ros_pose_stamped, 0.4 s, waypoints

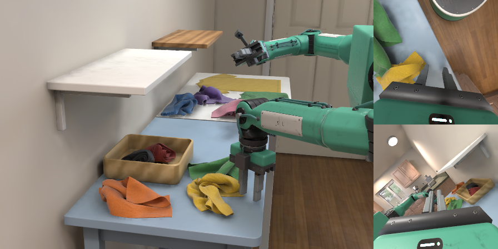R 509 -105 1095, 25 96 13, 84 -15 -52, 8. L 424 374 820, 0 0 -100, -79 61 0, 36. Base. Camera 376 1408 1328, 19 -93 -31, -98 -21 1
right_pose: {position: {x: 0.5088, y: -0.1050, z: 1.0950}, orientation: {x: -0.613, y: -0.246, z: -0.446, w: 0.604}}
right_gripper: {position: 0.0080}
left_pose: {position: {x: 0.4236, y: 0.3744, z: 0.8203}, orientation: {x: -0.439, y: 0.898, z: 0.000, w: 0.000}}
left_gripper: {position: 0.0364}
base: {forward: 0.0000, left: 0.0000, turn_left: 0.000}

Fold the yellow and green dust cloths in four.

right_pose: {position: {x: 0.5088, y: -0.1051, z: 1.0950}, orientation: {x: -0.613, y: -0.246, z: -0.446, w: 0.604}}
right_gripper: {position: 0.0090}
left_pose: {position: {x: 0.4345, y: 0.3668, z: 0.8195}, orientation: {x: -0.440, y: 0.898, z: 0.000, w: 0.000}}
